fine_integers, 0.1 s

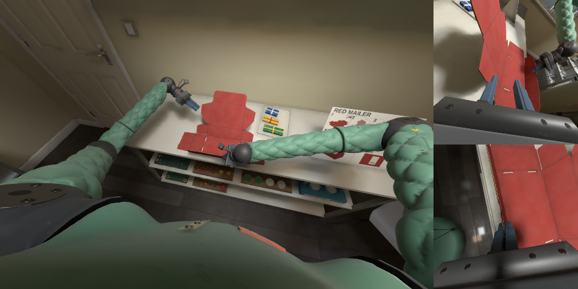R 547 62 53, 32 42 -85, 94 -1 34, 3. L 788 288 166, -20 -85 -49, -92 -1 38, 34. Base. Head 12 54. Camera 135 18 759, 56 12 -82, 21 -98 0
54683,6182,5312,-20278,-21711,-8347,274,78770,28762,16646,16690,-13287,5341,3367,0,0,0,2164,9456

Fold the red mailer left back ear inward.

54740,6172,4988,-20336,-21617,-8311,177,78764,29117,14136,18956,-11379,5096,2267,-3,-3,0,2172,9438
